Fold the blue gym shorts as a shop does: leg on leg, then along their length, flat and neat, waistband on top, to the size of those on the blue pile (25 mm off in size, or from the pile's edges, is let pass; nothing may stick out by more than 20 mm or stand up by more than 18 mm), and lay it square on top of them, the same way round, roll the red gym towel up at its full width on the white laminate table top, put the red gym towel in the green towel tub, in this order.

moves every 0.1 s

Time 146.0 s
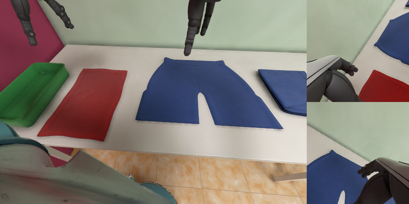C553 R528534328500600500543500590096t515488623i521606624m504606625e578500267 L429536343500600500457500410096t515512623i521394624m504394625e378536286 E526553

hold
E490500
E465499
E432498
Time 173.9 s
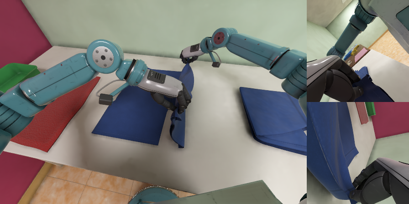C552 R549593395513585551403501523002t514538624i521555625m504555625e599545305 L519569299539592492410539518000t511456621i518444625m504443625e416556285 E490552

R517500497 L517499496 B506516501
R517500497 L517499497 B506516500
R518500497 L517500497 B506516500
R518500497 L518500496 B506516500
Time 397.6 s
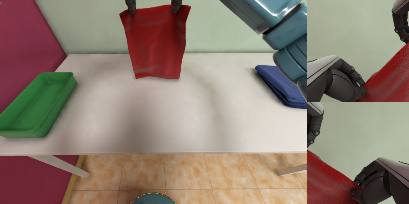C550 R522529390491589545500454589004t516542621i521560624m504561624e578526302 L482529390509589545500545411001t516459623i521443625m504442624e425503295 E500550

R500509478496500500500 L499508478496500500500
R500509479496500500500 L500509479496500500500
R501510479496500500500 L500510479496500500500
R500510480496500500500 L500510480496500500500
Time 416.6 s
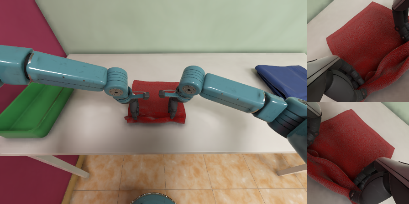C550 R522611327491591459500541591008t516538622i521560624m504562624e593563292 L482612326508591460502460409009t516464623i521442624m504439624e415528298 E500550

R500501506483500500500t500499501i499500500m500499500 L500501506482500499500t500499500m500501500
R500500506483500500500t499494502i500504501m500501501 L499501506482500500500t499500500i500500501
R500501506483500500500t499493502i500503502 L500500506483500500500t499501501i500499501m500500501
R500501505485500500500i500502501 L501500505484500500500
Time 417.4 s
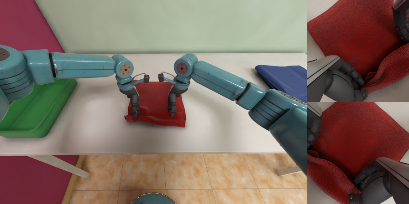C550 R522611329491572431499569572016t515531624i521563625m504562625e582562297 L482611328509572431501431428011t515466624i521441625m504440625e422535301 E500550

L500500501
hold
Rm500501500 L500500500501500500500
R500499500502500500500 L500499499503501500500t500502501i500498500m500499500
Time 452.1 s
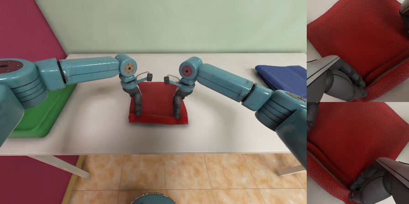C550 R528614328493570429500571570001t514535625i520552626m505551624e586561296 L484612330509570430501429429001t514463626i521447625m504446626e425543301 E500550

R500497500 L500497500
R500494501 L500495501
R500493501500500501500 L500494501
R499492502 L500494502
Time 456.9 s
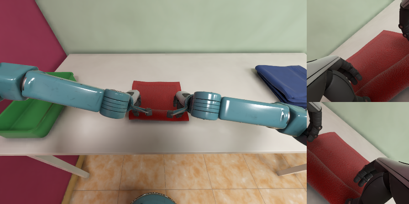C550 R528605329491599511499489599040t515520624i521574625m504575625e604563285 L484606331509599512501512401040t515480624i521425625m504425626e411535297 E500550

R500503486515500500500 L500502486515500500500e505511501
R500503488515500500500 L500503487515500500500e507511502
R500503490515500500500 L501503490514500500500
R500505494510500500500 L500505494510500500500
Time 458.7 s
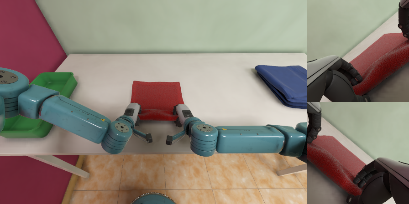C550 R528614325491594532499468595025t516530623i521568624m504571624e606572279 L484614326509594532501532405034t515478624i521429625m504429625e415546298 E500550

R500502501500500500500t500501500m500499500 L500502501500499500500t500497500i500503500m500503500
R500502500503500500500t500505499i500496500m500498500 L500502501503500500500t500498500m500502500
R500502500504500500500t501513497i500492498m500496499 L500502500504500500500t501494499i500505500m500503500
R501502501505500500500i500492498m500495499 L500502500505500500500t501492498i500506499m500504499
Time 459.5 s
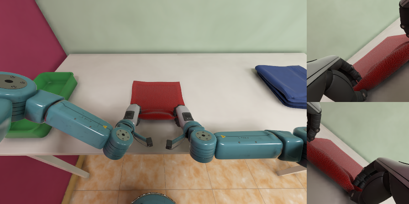C550 R528615326491590543499457590008t516539621i520561624m505565624e606574277 L485615327508590543501543410014t516465622i521437624m504436624e417550298 E500550

R500502503504500500500t501506498i500495499m500496500e499500500 L500501502505500501500
R500502503504501500500i500495499e499500501 L500501503504500501500m500504499
Rm500497500 L500501502503500500500t501492498i500507498
R501501501501500500500t501506499i500495499m500497500 L499501501t501491498
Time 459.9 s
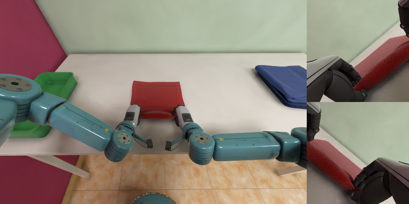C550 R528615327491588547500453588006t516540621i521559624m505562624e605575277 L485615328508588547501548412013t516465622i521438624m504438624e418551298 E500550

Ri500495498 Li500507498
Rt501507498i500494498m500496499 Li500508498m500504499
Rt501508498
Ri500494498 Lt501490497
hold
Ri500493498m500496499 Li499508498m500504499
hold
Rt500508497m500495499
Ri499493498 Lt501489497m501504499
R500501499499500500500 L500500499499500500500
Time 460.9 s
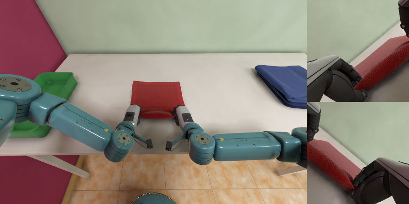C550 R528615327491588547499452588004t516540622i521559624m505561625e605575277 L484615328508588548501548412012t516465623i521439625m504438624e418551298 E500550

R500501498498500500500t500509497 L500499498498500500500m500505499
R501500496496501500500i500492498 L500498496497500500500i500509497
R501499493495501500500 L500498494495500500500t501488496
R501498492494500500500m500495498 L500497492494500500500e498493501
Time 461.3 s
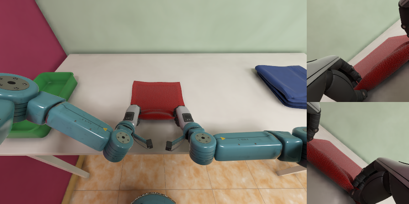C550 R528614325491590544500456590004t516540623i521558625m505561625e605574277 L485614326508590543501544410011t516465623i521439625m504439625e417551298 E500550

R500498491494500500500t501510496i499492497m500494498 L500496491494500500500e498492501
R500497490493500500500 L500497491494500500500e497494500
R500497490493500500500 L499498490493500500500e496495499
R501498489493500500500 L499498489493500500500m501505498e496496500
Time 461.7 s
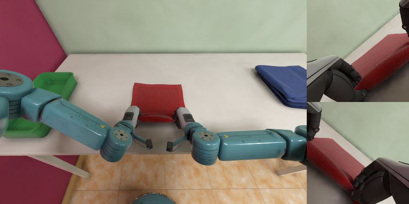C550 R528614321491593535499465594003t516540623i521557625m505559624e606573277 L484613322508593535501535406011t516465623i521440625m504439625e416548298 E500550

R500499488494500500500 L500498488494500500500e497497500
R500499489494500500500 L500498489494500500500e498497500
R500498490493500500500 L500498490494500500500
R500498493493500500500 L500499493493500500500
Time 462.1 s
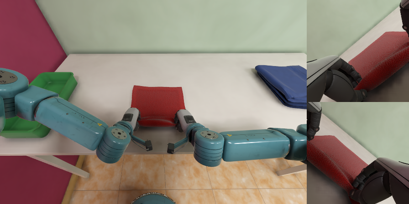C550 R528613315491596526499474597003t516540623i521557624m505558624e606572278 L484612317508596526501526404010t516465623i521440624m505440625e415546298 E500550

R501498496493501500500t501511496 L500498496492500500500
R500497499491501500500 L500497499491500500500
R500496503489500500500 L500496502489500500500
R500495505488500500500 L499495505488500500500
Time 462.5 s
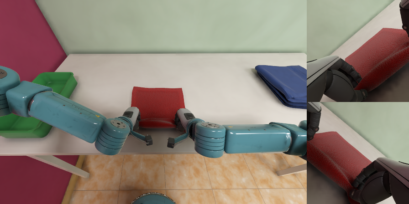C550 R528612314491599513500486599003t516539623i521557624m505558624e606570280 L485611316508599513501513401010t516465623i521440624m505440625e413543297 E500550

R500495506487500500500 L499494506488500500500e494484499
R500494506487500500500 L500494507488500500500
R501495507488500500500 L500495507488500500500
R501495508488500500500e497488508 L500495507487500499500
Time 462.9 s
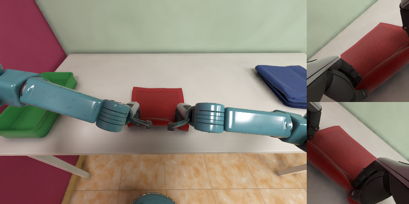C550 R528609316491599495500505600003t516539623i521557624m505557624e605566283 L484609318508600495501495400010t516465623i521440624m505440625e411538297 E500550

R500496508488500500500 L499496508487500499500
R499496509488500500500 L499496509488500500500
R500497510488500500500 L500497510488500500500
R501497511488500500500 L501497511488500500500
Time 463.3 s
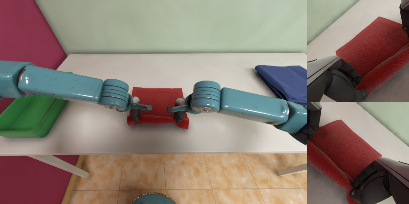C550 R528608319491597477500523597002t516539623i521557624m505557623e603563286 L484608321509597477500477403010t516465623i521440624m505440624e410535297 E500550

R500497511488500500500 L500497511488500500500
R500498512488500500500 L500497512488500500500
R500499512488500500500 L499499512488500500500
R500499512489500500500 L500500511489500500500
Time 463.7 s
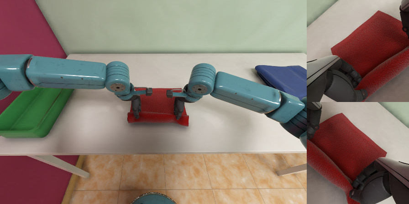C550 R528607324491591460500540592002t516539623i521557624m505556623e599561290 L484606325509591460500460408010t516465623i521440624m505440624e413535298 E500550

R500500511489500500500 L500500511489500500500
R501502511490500500500 L500501512490500500500
R500502512491500500500 L499502512491499500500e511502504
R500503512491500500500 L499503512491500500500
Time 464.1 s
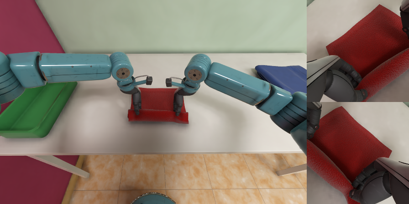C550 R528607328491584447500553584002t516539623i521557624m505556623e594560293 L484607329509584447501446416010t516465623i521440624m505440624e417536299 E500550

R500503512491500500500 L500503512491500500500
R501504512491500500500 L500504511491500500500
R500504511491500500500 L500504511491500500500
R500504510494500500500 L500504510494500500500
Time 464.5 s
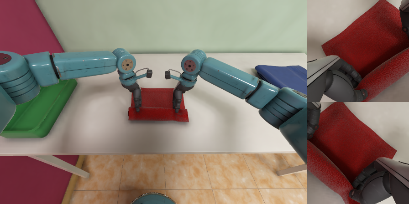C550 R528608332491576435499565576002t516539623i521557624m505556623e587559296 L484608334509576436500435424010t516465623i521440624m505440624e424539301 E500550

R500504509497500499500 L500504509497500500500
R500505508 L500505508
R500506508 L499506509
R501506508500500500500 L500506508500500500500
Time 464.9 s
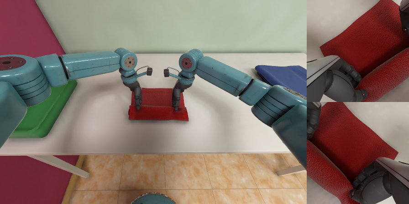C550 R528610336492574433500567574002t516539623i521557624m505556623e583559297 L484610337509574433500433426010t516465623i521440624m505440624e428542302 E500550

R501506507 L500506507
R500505505 L500505505
R500503503 L500503503
R500502501 L500502501
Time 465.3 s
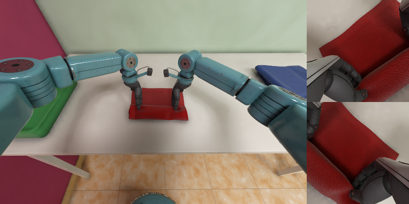C550 R528612338492574433500567574002t516539623i521557624m505556623e581559298 L484612340509574433500433426010t516465623i521440624m505440624e430543302 E500550

hold
hold
hold
R500499501499500500500 L499499501499500500500
R500498501497500500500 L499498501497500500500
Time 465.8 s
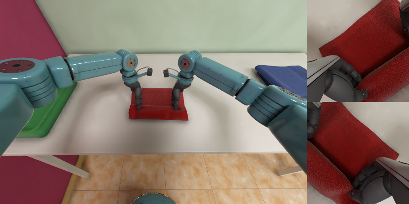C550 R528612338492574433500567574002t516539623i521557624m505556623e580559298 L484612340509574433500433426010t516465623i521440624m505440624e430543302 E500550

R500497501496500500500 L500497501495500500500
R500497501494501500500 L500496501494500500500
R500496501493500500500 L500496501493500500500
R500496501492500500500 L499497501492500500500
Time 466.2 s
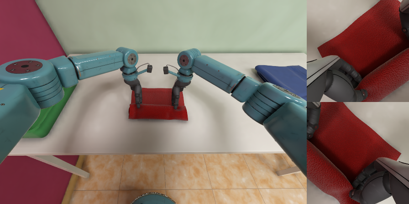C550 R528610338492568427500573568002t516539623i521557624m505556623e576558299 L484610340509568427500427432010t516465623i521441624m505440624e435544303 E500550

R501496501492500500500 L500498500492500500500
R500498501492500500500 L500498500492500500500
R500499500494500500500 L500498499494500500500
R500499498496500500500 L500499498496500500500
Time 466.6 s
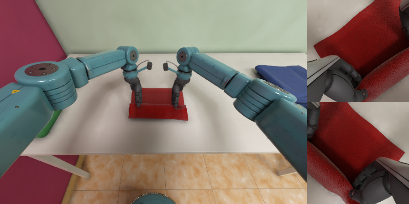C550 R528609338492559420500580560002t516539623i521557624m505556623e570556301 L484609340509559420500420440010t516465623i521441624m505440624e442546303 E500550

R500499495497500500500 L500500496497500500500
R500499494498500500500 L500500494498500500500
R501500493498500500500 L499500493498500500500
R501500492 L499500492
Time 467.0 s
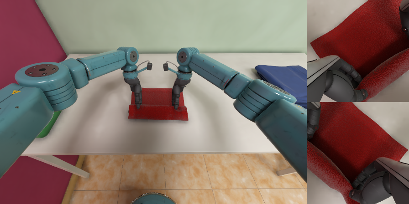C550 R528609336491557418500582557002t516539623i521556624m505556623e571557301 L484609338509557418500418443010t516465623i521441624m505440624e441546303 E500550

R500501492501500500500 L500500492500500500500
R500502492503500500500e515502497 L500501493502500500500
R500502493504500500500 L500502493504500500500e484494500
R500502494504500500500 L500503494505500500500i500507498
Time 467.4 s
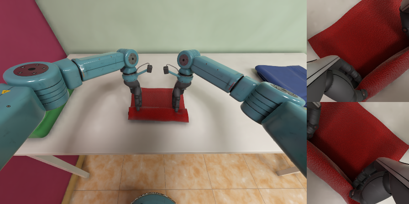C550 R528609333492559420500580560002t516539623i521556624m505556623e577558299 L484609334509559420500419441010t516465623i521441624m505441624e435545303 E500550

R500503496506500500500 L500502496506500500500
R501503498507500500500 L500503499507500500500
R500503500507500500500 L499503500507499500500
R500503501506500500500 L500502501506499500500
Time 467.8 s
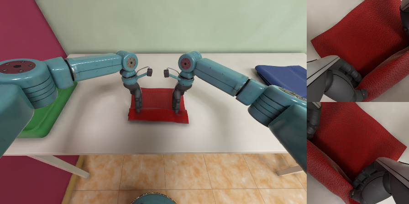C550 R528611332492567426500574567002t516539623i521557624m505556623e581559298 L484611333509566426501425434010t516465623i522441624m505440624e430544302 E500550

R500502501505500500500 L500502501505500500500
R501502501503500500500 L500502501504500500500
L499501501
hold
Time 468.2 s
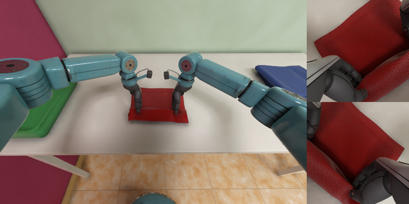C550 R528612333492570429499571571002t516539623i521557624m505556623e583560297 L484612334510570430501429429009t516465623i522441624m505441624e428543302 E500550

hold
hold
R500499502504500500500t501510497i500494498m500499500 L500499502503500500500t501489497m500503499
R500497504507500500500t500503499i500498499m500502501 L500498504506501500500t500496499i499502500m499500500
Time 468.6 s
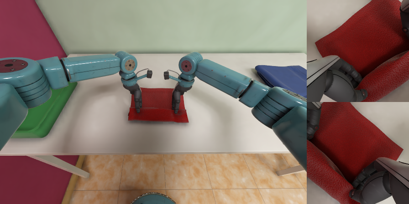C550 R528611333492573432499568573002t516539623i521557624m505557624e584560297 L484611335510572432501431427010t516465623i522441624m505440624e427543302 E500550

R501496503508500500500t499494501i500504501m499506502 L500496504508501500500t499503501i499497501m500497501
R501496503508501500500t499493501i500504501 L500496503508500500500t499505501i500495501m500495501
R500496502508500500500t499488501i500509501m500508501 L500496502508500500500t499507500i500494500m500494500
R499495501508500500500t500495500i500504500m500502500 L500495501508500500500t500505500i500497500m500497500
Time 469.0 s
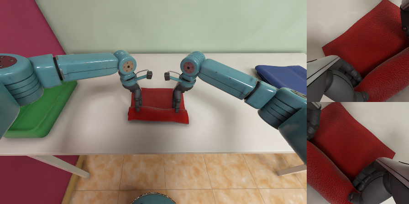C550 R528610335492580441500559581019t515530624i521564625m504564625e587560296 L484610336509580441500440420022t515471624i521435625m504434625e424540301 E500550

R500495500508500500500t500493500i500506500m500505500 L500495500508500500500t500505500i500496500m500496500
R500495499508500500500t500498500i500502500m500502500 L500495500509500500500t500502500m500498500
R500494498511500500500t500495500i500505500m500505500 L500494499512500500500t500503500i500496500m500496500e490488498
R500493496515500501500t500498500i500502500m500502500 L500493497514500500500m500498500
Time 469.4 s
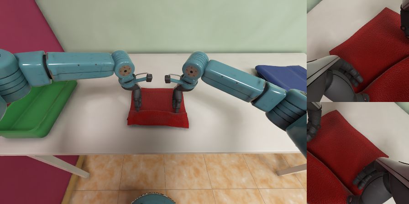C550 R528608335492588454500546589027t515526624i521568625m504568625e592559294 L484608336509588454501454411029t515475624i521431625m504431625e419537300 E500550

R500492494517500500500t500495500i500505500m500505500 L500491494516500500500t500504500i500496500m500496500
R500491493516500500500t500497500i500502500m500503500 L500491493516500500500i500498500m500498500
R500491493516500500500t500494500i500505500m500505500 L500491493517500500500t500505500i500496500m500496500
R500493492516500500500t500497500i500502500m500502500e514499492 L500493492517500500500t500503500i500498500m500498500
